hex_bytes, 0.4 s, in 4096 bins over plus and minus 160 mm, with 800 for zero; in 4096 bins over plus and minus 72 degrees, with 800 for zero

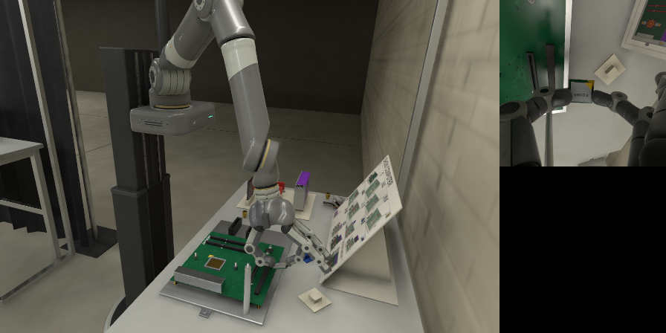R 96 484 626, 23 95 -20, 93 -27 -24, 26, tips 0 -27 158, 30 110 168, 0 23 161, -30 110 168. Base. Camera 566, 1 34 94, 100 -3 0

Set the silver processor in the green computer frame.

8614D36AF8497F1457ED9800800800800800800800800800800800800800800800
